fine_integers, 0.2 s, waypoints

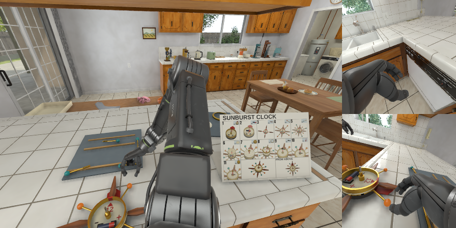R 307 -456 73, 1 46 -89, 99 10 6, 32, tips 13 17 104, 20 61 106, 5 62 105, -8 34 55, -18 33 50. L 601 181 115, 6 -48 -88, -95 -30 10, 32, tips 13 -17 105, 20 -61 105, 5 -62 105, -8 -34 55, -18 -33 50. Base. Head -80 29. Camera 70 -91 575, 16 -86 -48, -98 -18 0
30682,-45643,7256,-18485,-20768,-5198,3218,1283,1688,10442,1955,6142,10551,546,6192,10517,-791,3377,5519,-1799,3277,4987,60135,18143,11544,22186,-15880,4726,3216,1282,-1689,10474,2018,-6146,10519,548,-6184,10520,-836,-3385,5502,-1830,-3259,4966,0,0,0,-13879,4999

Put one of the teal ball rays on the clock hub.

31824,-48060,7332,-19019,-21215,-4516,3462,1283,1588,10442,1955,6342,10551,546,6292,10517,-792,3382,5482,-1785,3287,4989,60138,18156,11542,22193,-15891,4731,3194,1209,-1608,10477,2014,-6100,10514,545,-6198,10517,-840,-3382,5511,-1812,-3263,4971,3,3,-4,-13872,4999
